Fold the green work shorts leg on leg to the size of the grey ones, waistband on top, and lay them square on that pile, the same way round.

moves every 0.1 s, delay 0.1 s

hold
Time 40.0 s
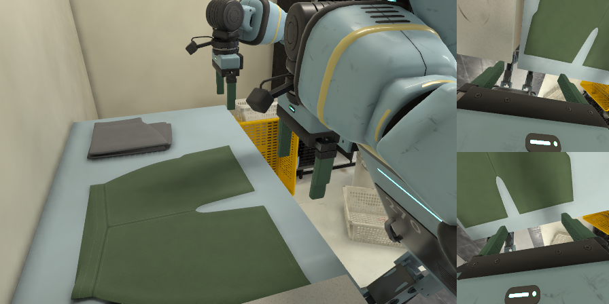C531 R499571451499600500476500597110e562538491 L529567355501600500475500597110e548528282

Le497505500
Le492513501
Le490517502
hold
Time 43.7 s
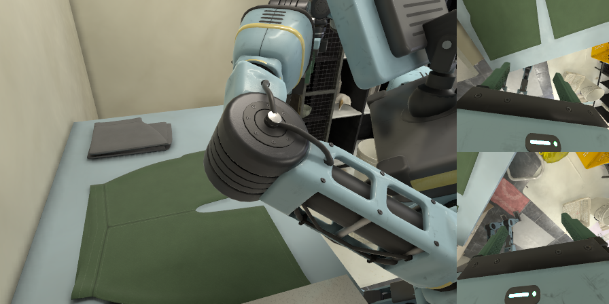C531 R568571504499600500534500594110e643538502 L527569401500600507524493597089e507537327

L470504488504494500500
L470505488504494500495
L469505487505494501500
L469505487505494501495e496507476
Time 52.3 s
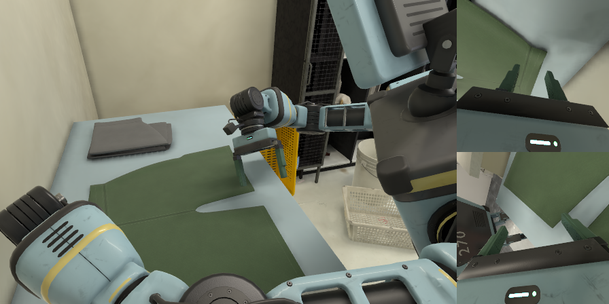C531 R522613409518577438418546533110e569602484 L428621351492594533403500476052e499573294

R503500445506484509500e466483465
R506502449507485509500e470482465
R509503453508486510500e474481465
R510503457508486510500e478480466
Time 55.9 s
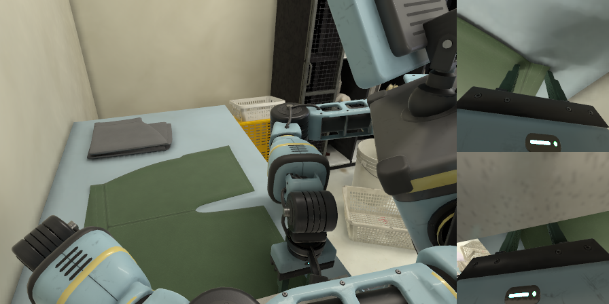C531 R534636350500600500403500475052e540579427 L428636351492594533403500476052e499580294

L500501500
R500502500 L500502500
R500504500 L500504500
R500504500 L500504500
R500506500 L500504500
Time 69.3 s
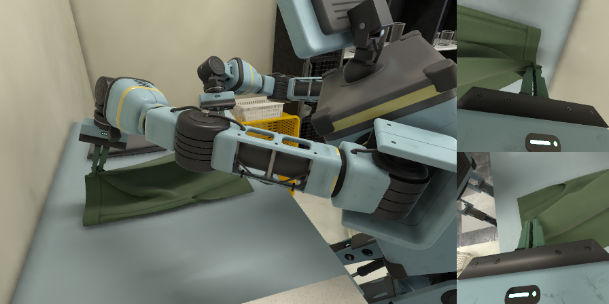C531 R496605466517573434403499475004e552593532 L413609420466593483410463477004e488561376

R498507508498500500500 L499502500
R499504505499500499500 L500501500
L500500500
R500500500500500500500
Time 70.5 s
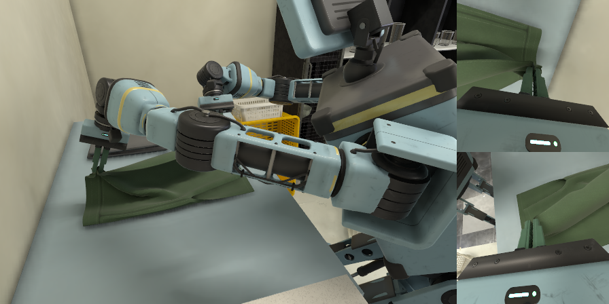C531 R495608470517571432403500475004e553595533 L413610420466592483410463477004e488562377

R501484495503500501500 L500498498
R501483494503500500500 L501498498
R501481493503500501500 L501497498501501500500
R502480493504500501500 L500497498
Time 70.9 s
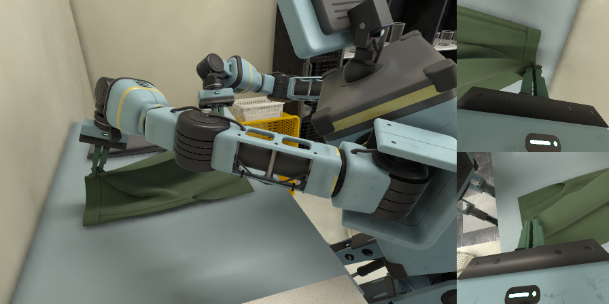C531 R495602468517574434403500475004e551591532 L413609420466592483410463477004e488561376

R502479491504500501500 L501497498
R502478490504500501500e492482495 L501497498501500500500
R502478489504500501500e491480494 L501496497
R502477488505500501500 L501496497501501500500
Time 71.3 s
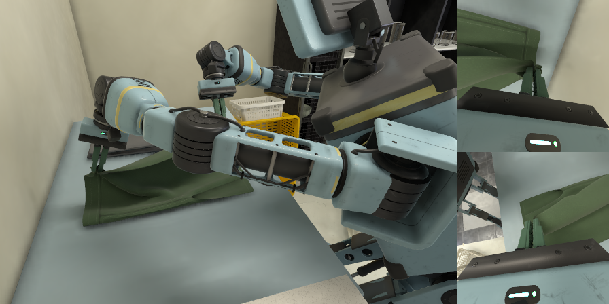C531 R496592464515578439403500475004e548584530 L414608419466593484410463477004e488561373

R502477486505500501500 L501497497501501500500
R502476485505500501500 L500497497
R503476483505500501500 L501497497501500500500
R504475481505500502500 L502496497
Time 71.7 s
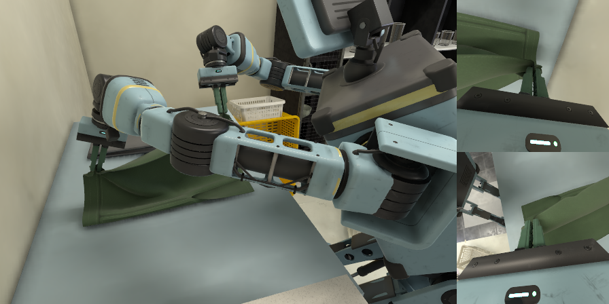C531 R497582458514582445403500475004e543576526 L414606417466593486410464477004e487560371

R504476480505500502500 L501496497501501500500
R504479479505500501500e492476485 L501496497
R504486479505500501500e495476488 L501496497501500500500
R504491480504500501500e498478491 L501496497501500500500
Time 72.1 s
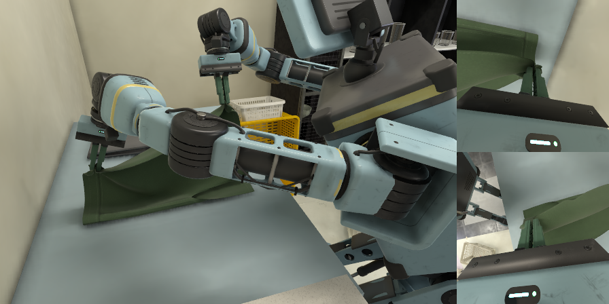C531 R498572449512587452403500475004e539566519 L415605416466593487410464477004e487559368

R505495481503500501500e497484490 L501496497501501500500
R505497481503499501500 L501497497
R505500481503499501500 L501499498501500499500
R504498482503500501500 L500497498
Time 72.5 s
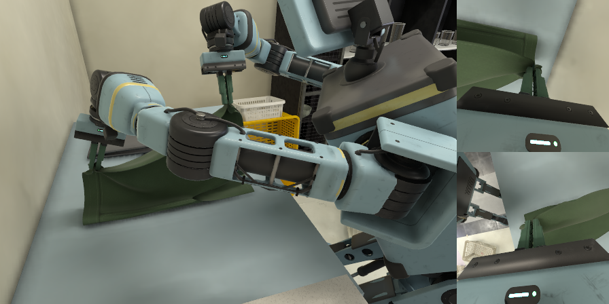C531 R500569440511590457403500475004e537559514 L415603415466593489409464477004e487558365

R505498483503500501500 L500496497501500500500
R505499483 L501497497
R504500484502500501500 L501497498501501500500
R503500486 L501497498
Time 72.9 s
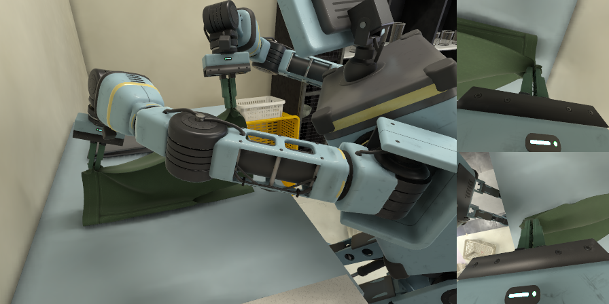C531 R502569432510591461403500475004e535556509 L415602413467594490409465476004e487557363

R503499488502500500500
R503500490502500500500 L500499499
R502500494 L500499499
hold
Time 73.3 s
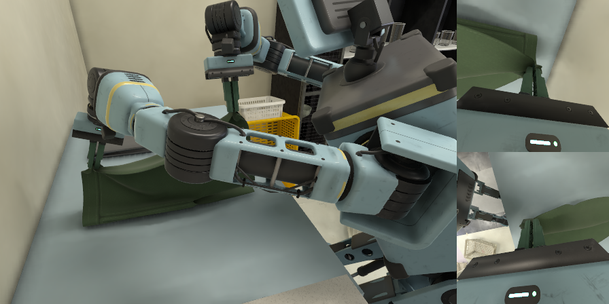C531 R503569426510593464403500475004e534554504 L416601413467594491409466477004e487557362

hold
hold
hold
hold
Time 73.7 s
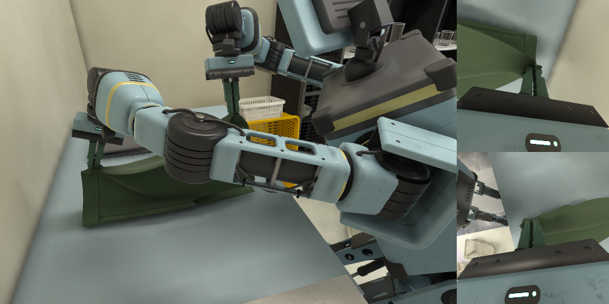C531 R504569426510593464403500475004e534554504 L416601413467594491409466477004e487557362

hold
hold
hold
hold
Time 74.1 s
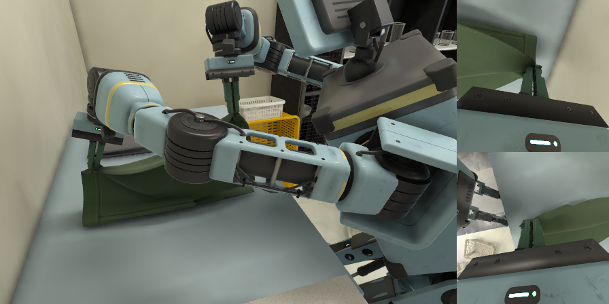C531 R504569426510593464403500475004e534554504 L416601413467594491409466477004e487557362

hold
hold
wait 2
R500504500 L500501501
R501509500499500500500
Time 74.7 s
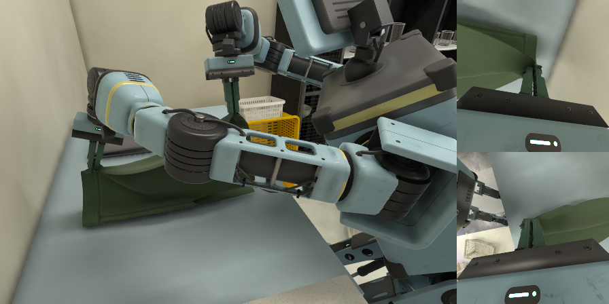C531 R504569426510593464403500475004e534554504 L416601413467594491409466477004e487557362

R500512501 L499502502
R500513502499500500500e501508507 L499503502
R500513503498500499500e502509509 L499503502499500501500
R500514505498500499500e502510509 L499503502
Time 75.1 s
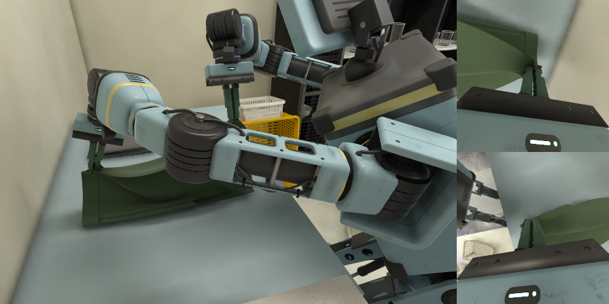C531 R504573426509592462403500475004e534558506 L415602413467594491409466477004e487557363

R499516508498500499500 L499503503
R497515511496500499500 L499502502499499500500
R496516515495500499500 L499503502
R496516519495500499500 L499504503
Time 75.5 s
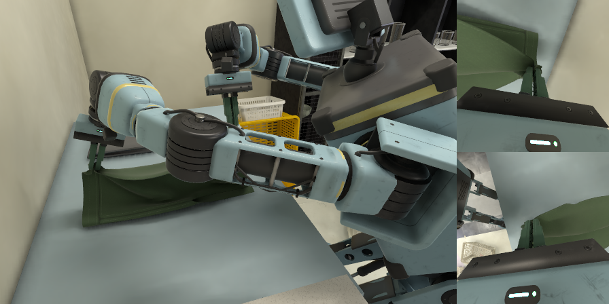C531 R503580430511590458403500475004e535564511 L415603414467594489409465477004e487558365

R496516519496500499500 L499504503499500501500
R496516519496500498500 L499504502
R496517518495500498500 L499504503499500500500
R496517518495500499500 L499504503
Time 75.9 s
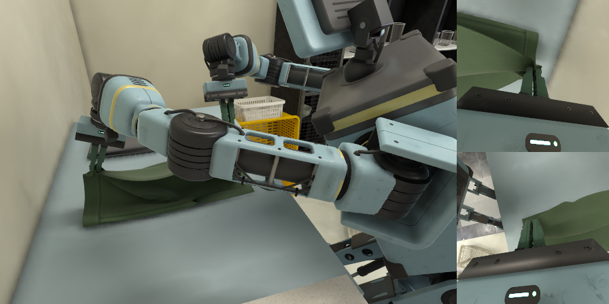C531 R501588438512587452403500475004e539572519 L415605415466593488410464477004e487559366

R496516518495500499500 L500504503499499500500
R496516518495500498500 L499504503
R496516518495500498500 L499504503499500500500
R496516518495500499500e511511513 L499504502
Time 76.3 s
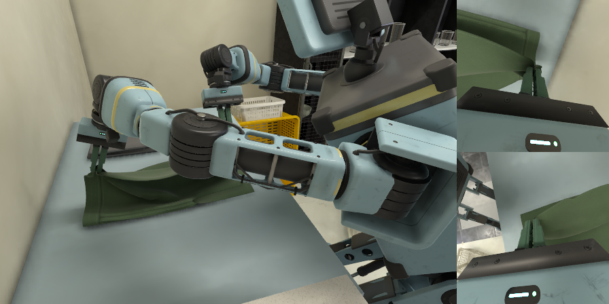C531 R500595446514582445403500475004e543580525 L414607417466593487410464476004e487560369

R496515517495500499500 L499504502499500501500
R497514517496500499500 L499504503
R496514516496500499500 L499504503499500500500
R496514516496500499500 L499504503499499500500
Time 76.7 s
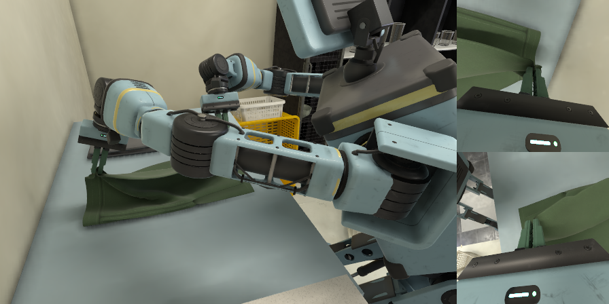C531 R498602454515578439403500475004e548586530 L414609418466593486410463477004e487561371

R497513516496500499500 L499503502
R497512515497500499500 L499503502499500501500
R497511513497500499500 L499503502
R498511512497500499500 L499503502499500500500
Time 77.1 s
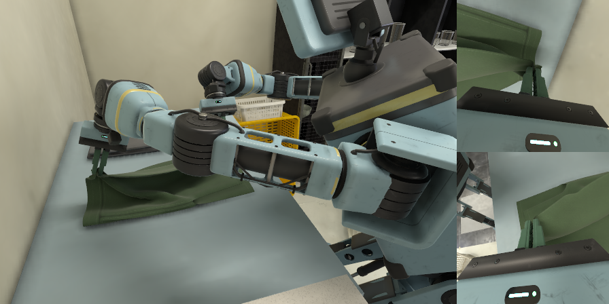C531 R496608461516574435403500475004e552590532 L414610419466593484410463477004e488562374

R498510512497500499500 L499503502
R498509511498500499500 L499503502499500500500
R498507510498500499500 L499502502
R498506508 L500502501
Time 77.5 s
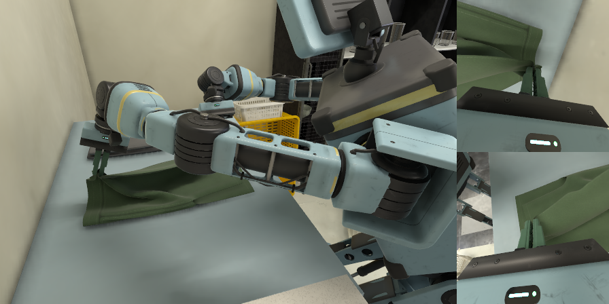C531 R496612466517571432403500475004e554594534 L413612420466593483410463477004e488563376

R499504504499500500500 L500501501
hold
hold
hold
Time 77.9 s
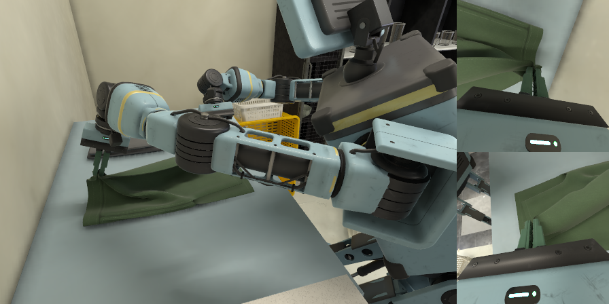C531 R495614468518569430403500475004e555595534 L413612420466592483410463477004e488563377

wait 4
L500500499
R501500499 L501500498 B501499500
R502500498 L501500497 B502498500
R502500497 L502500497 B503498500
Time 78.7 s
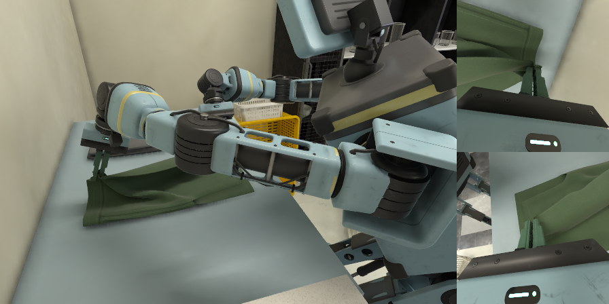C531 R495614468518570430403500475004e555595534 L413612420466592483410463477004e488563376

R503500496 L503500496 B504497500
R503500495 L503500494 B505496500
R504500495 L503500494 B505496500
R505500494 L504500494 B506495500
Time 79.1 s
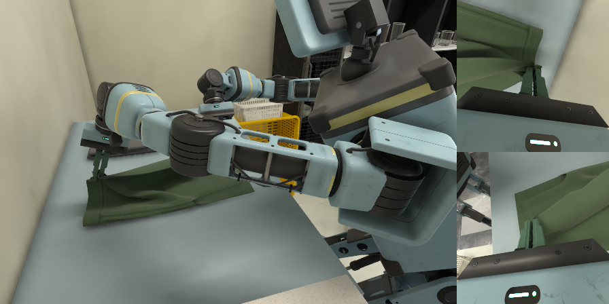C531 R495614468518570430403500475004e554595536 L413612420466592483410463477004e486563374

R505500492 L505500492 B507494500
R505500492 L505500492 B508494500
R506501491 L505500491 B508494500
R507500490 L506500489 B509493500
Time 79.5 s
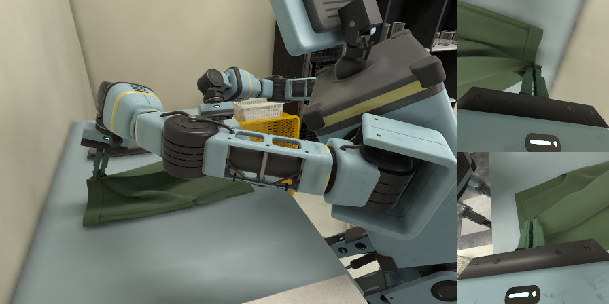C531 R495614468518570430403500475004e552596539 L413612420466592483410463477004e483562372

R507500489e501499501 L507500489 B510492500
R507500489 L507499490 B510492500
R508500490 L507500489 B511491500
R509500488 L508500487 B511491500
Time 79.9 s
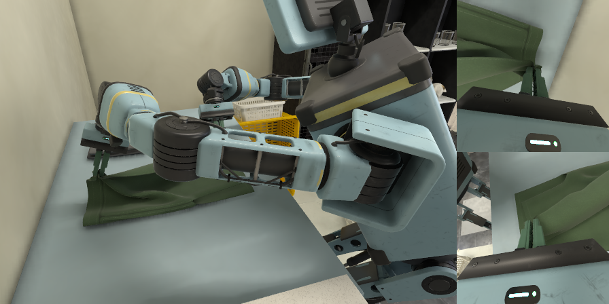C531 R495614468518570430403500475004e549596544 L413612420466592483410463477004e480561369

R508500488 L508500487 B511491500
R508500487 L508500487 B512490500
R509499486 L508500486 B513490500
R509500487 L508500486 B513490500
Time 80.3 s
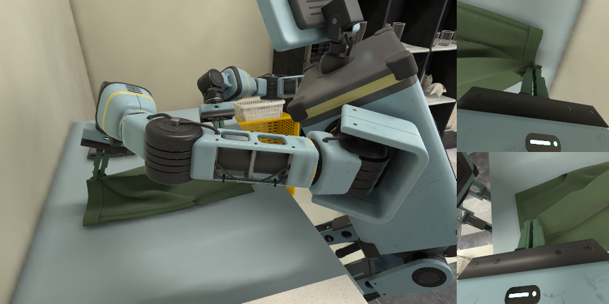C531 R495614468518570431403500475004e546597549 L414612420466592483410463477004e477561366

R509500486 L508500486 B513490500
R509499486 L509500486 B513489500
R510500486 L509500486 B513489500
R510500487 L509500486 B513490500
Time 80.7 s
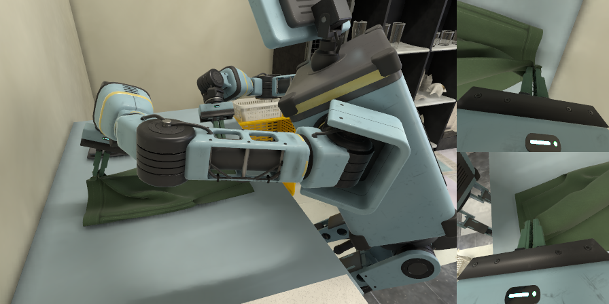C531 R495614468518570431403500475004e541598554 L413612420466592483410463477004e474560364

R509500486 L509500486 B513490500
R509500485e497499498 L509500485 B513490501
R510500486 L509500486 B512490501
R509499487 L509500486 B512489500
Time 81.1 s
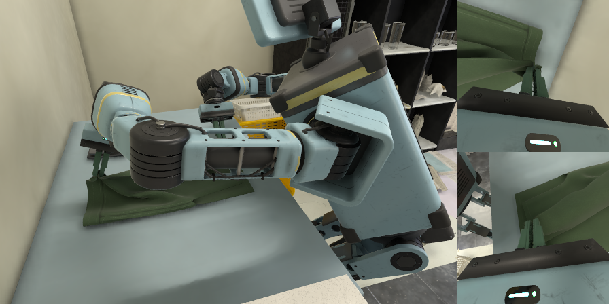C531 R495614468518570431403500475004e536599559 L413612419466592483410463477004e472560363

R509500487 L509500486 B513489500
R508500488 L508500487 B512490500
R508500488 L507500487e505497488 B512491500
R509500487 L508500487 B511491500
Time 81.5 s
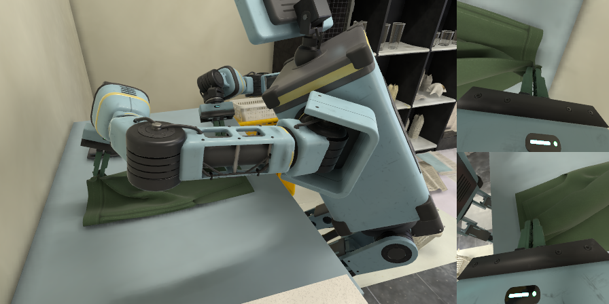C531 R495614468518570431403500475004e531599563 L413612420466592483410463477004e470561362

R508500488 L508500488 B511492500
R507500490 L507500489 B510492500
R507500490 L506500489 B510492500
R507500490 L506500490 B509492500
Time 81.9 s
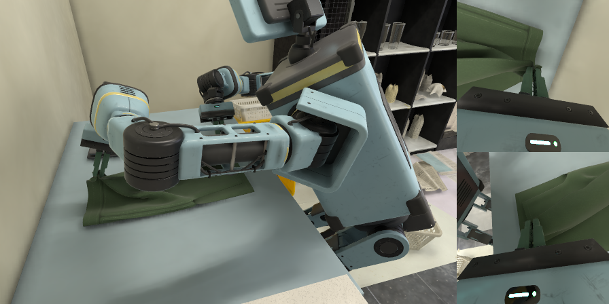C531 R495614468518570431403500475004e526600567 L414612420466592483410463477004e469560361

R506500491 L506499491 B509493500
R506499492 L505499491 B508494500
R506499492 L504500492 B507495500
R505500493 L504500493 B506495500
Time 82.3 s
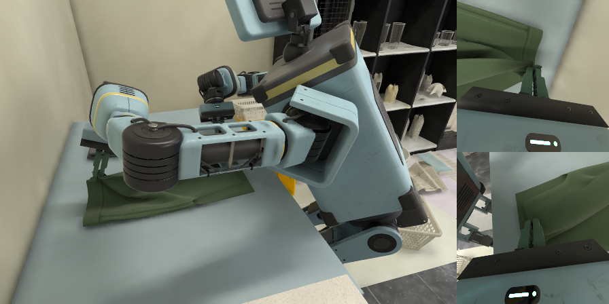C531 R495614468518570431403500475004e522600569 L413612420466592483410463477004e469561361

R504500494 L504500494 B505495500
R503500495 L503500495 B505496500
R503500496 L503500496 B504497500
R502500497 L502500496 B503498500
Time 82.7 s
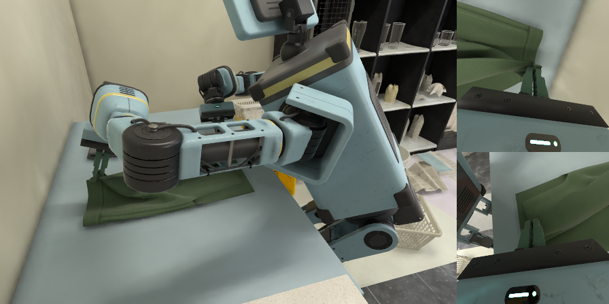C531 R495614468518570431403500475004e519601570 L413612420466592483410463477004e469561361

R502500498 B502498500
L501500499
R501500499 L500500499
L500500499
